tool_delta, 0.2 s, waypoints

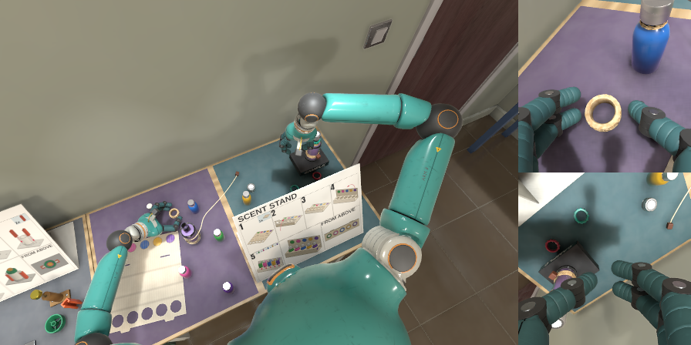R 87 780 521, -12 98 13, -98 -13 13, 14, tips 0 -16 145, 12 15 146, -12 15 146. L -359 1001 387, 42 65 64, 73 19 -66, 46, tips 0 32 145, 12 -31 147, -12 -31 146. Base. Camera 1022, -3 87 49, 100 3 0

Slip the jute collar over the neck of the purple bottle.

R499501500500500501501t500500500i500500500m500500500 L498499502500500500489t500495500i500506500m500505500 B500499500
